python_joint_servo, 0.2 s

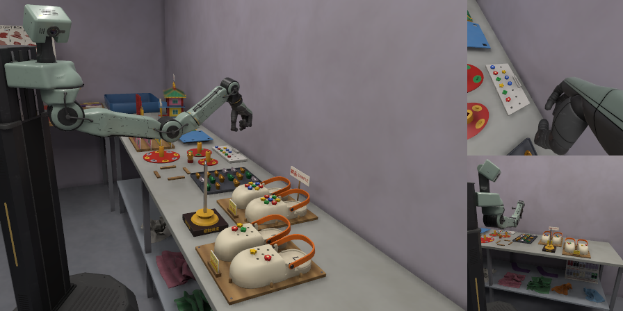R joints -36 70 56 12 -95 -19, 679 512 193, -2 -6 -100, 51 86 -6, 13, tips 22 34 129, 24 79 131, 8 52 89, -13 49 80. Torso joints 443. Base. Camera 830 -1225 667, -9 94 -33, 99 11 4
arm.servo_j([-0.633, 1.227, 0.983, 0.206, -1.657, -0.324])
arm.gripper.move(0.013)
arm.move_thumb(0.022, 0.034, 0.129)
arm.move_index(0.024, 0.079, 0.131)
arm.move_middle(0.008, 0.052, 0.089)
arm.move_ring(-0.013, 0.049, 0.080)
torso.move(0.443)
base.move(0.000, 0.000, 0.000)

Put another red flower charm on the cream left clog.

arm.servo_j([-0.631, 1.227, 0.983, 0.209, -1.657, -0.325])
arm.move_thumb(0.022, 0.034, 0.128)
arm.move_index(0.024, 0.078, 0.131)
arm.move_ring(-0.013, 0.049, 0.079)
base.move(-0.002, 0.000, 0.027)
